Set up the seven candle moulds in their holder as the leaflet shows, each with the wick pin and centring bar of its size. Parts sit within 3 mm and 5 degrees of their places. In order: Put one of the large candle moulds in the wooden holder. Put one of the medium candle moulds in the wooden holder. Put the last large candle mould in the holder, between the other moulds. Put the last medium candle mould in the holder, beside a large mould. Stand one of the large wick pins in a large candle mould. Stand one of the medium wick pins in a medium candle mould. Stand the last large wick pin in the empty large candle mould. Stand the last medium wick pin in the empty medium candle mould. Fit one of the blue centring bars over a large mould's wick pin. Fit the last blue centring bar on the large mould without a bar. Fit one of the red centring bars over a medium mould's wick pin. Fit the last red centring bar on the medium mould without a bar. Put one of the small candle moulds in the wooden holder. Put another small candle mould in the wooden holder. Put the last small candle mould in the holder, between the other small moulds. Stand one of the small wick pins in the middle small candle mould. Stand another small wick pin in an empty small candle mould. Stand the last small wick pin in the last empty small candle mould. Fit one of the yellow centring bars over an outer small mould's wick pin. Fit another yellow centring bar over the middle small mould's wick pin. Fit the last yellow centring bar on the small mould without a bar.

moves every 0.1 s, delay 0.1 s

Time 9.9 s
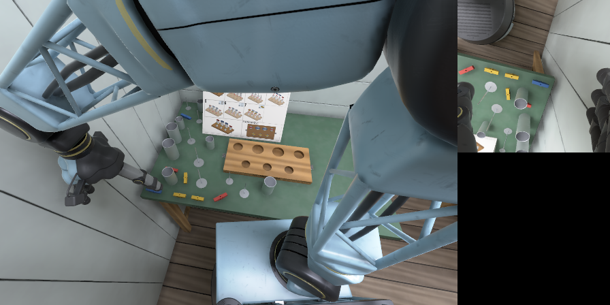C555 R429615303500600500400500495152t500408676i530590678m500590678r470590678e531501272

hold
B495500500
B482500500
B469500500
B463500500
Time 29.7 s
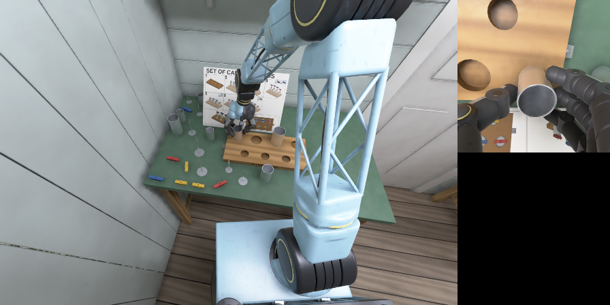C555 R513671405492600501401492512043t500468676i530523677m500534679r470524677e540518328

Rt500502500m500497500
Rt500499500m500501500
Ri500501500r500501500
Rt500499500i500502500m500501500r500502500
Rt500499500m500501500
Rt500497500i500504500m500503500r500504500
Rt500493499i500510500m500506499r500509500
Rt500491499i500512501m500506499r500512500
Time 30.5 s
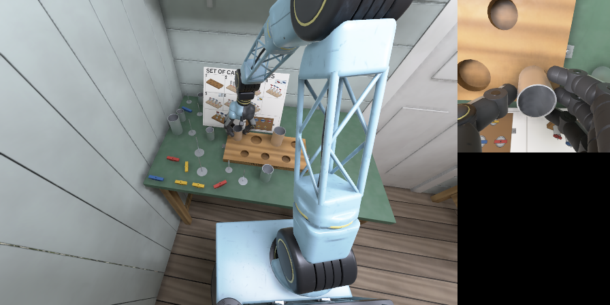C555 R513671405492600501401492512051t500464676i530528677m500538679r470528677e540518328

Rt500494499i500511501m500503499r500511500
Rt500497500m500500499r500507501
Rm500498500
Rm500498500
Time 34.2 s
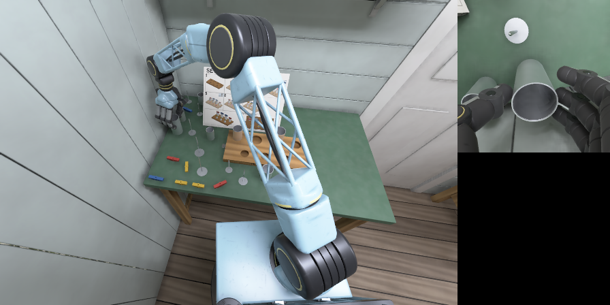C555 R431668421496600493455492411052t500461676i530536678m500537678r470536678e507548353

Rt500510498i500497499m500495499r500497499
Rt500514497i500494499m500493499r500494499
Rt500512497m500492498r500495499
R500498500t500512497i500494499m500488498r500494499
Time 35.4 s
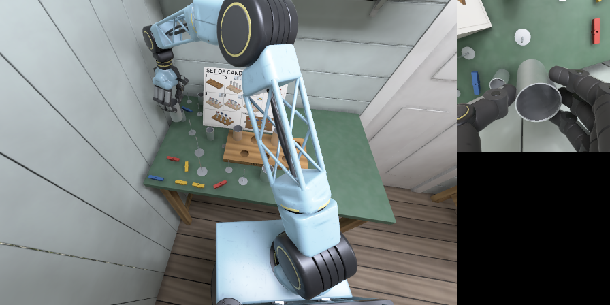C555 R437641422496600494451492413050t500466675i530527676m500540678r470527677e514538346

R551487504499505500500t500508498m500488498e526480487
R560496504500505500500t500507499i500502501r500500499
R565502503500505500500t500506499
R565503502499505500500m500486498
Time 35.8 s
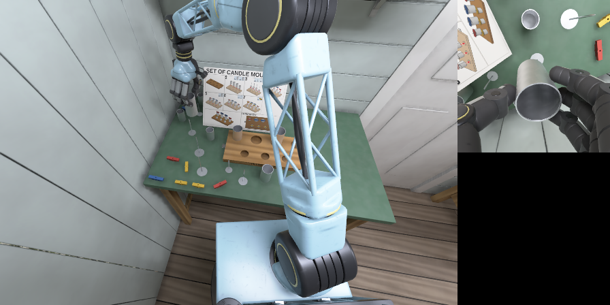C555 R463637423495600494444492417050t500466676i530529677m500540679r470528677e528527338

R566503498499505499500r500500501
R565503493500506499500m500487498r500501501
R564502488500506499500m500489498
R564502484500505500500t500506498i500501500m500490498
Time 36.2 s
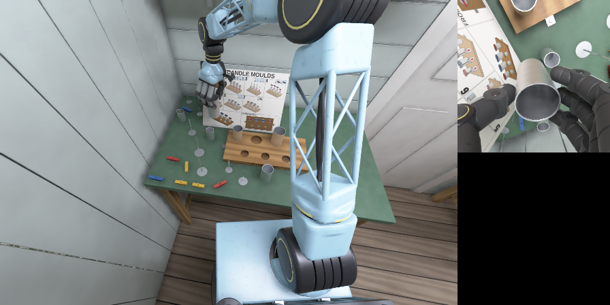C555 R490638421495600494438492422050t500466676i530529677m500539679r470528677e540520331

R562502479499505500500
R560503475499505499500t500505499r500501500
R559503473500505499500t500506499m500488498
R558505472500505499500t500508499i500499500r500499500
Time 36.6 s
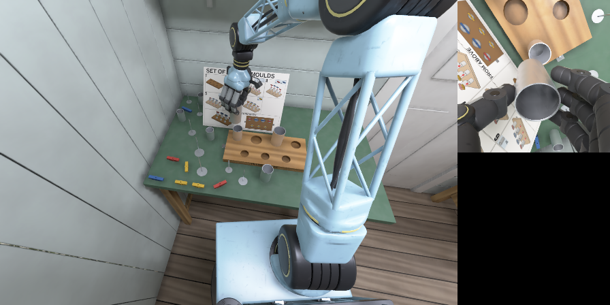C555 R516640411494600495432492427051t500465676i530530677m500539679r470529677e550513319

R553512474499505500500t500509498
R545522478499504500500m500488498
R531531486m500489498e505501503
R518535491500502499500t500507498m500490498
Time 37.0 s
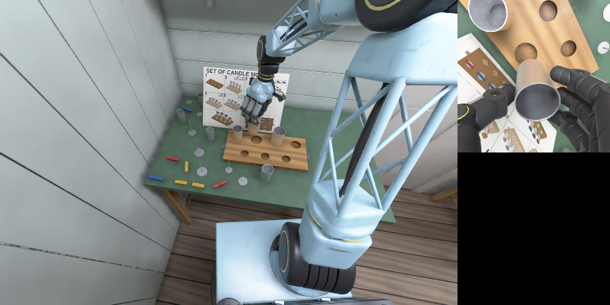C555 R534648402493600495428492431050t500465676i530529677m500539679r470528677e555510314

R508531496i500501500r500501500
R503523498t500506499
R501511499
Rm500489498
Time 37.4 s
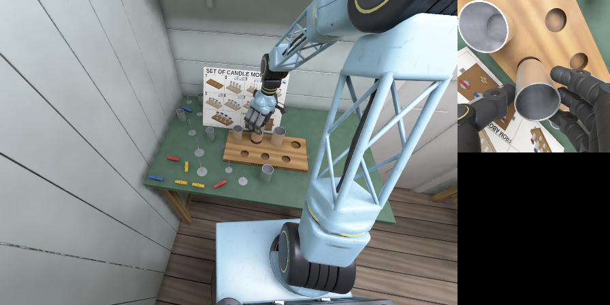C555 R537658401494600495427492432050t500465676i530530677m500539679r470528677e555513319

R500499500500500500500m500488498
hold
R500501501
R500505501
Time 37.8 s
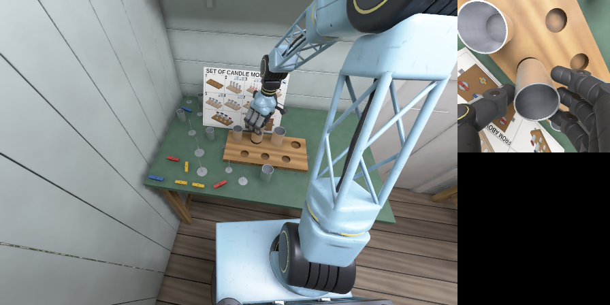C555 R537659401494600495427492432050t500465676i530530677m500538679r470528677e555513319

R501510501
R502511500
R501510500
R500510500
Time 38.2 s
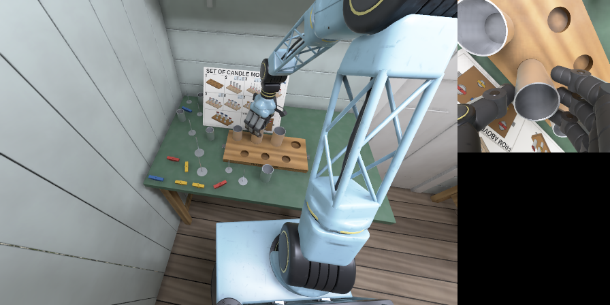C555 R537662401494600494427492432050t500465676i530530677m500538679r470528677e556514322

R500511500m500490498
R500507500
hold
hold
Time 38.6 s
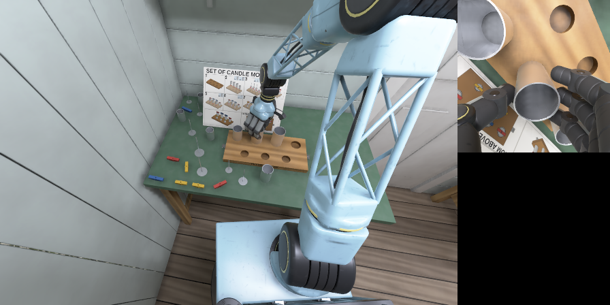C555 R537666401494600495427492432050t500465676i530530677m500538679r470528677e556515324

hold
Rt500503499m500495499
Rt500500501m500499500
Rt500499500i500501500m500501500r500501500
Rt500499500
Ri500502500m500501500r500502500
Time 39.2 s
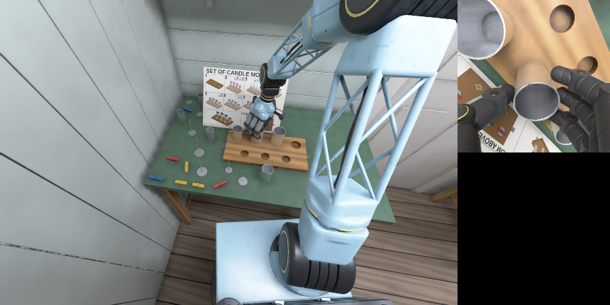C555 R537666401494600495427492432053t500463677i530530677m500539679r470529677e556515324

R500501500t500499500i500502500m500501500r500502500
Rt500495500i500506500m500505500r500506500
Rt500491499i500510500m500508499r500511500
Rt500491499i500510500m500507499r500511500
Rt500495499m500503499
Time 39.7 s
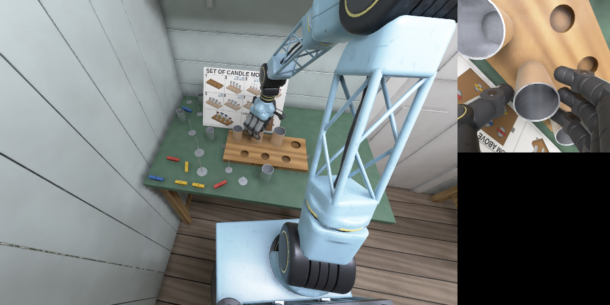C555 R537666401494600495427492432064t500458676i530538678m500545678r470537677e556516324

Rm500499500r500504501
Ri500502501m500497500r500502501
Rm500497500
hold
Rm500498500
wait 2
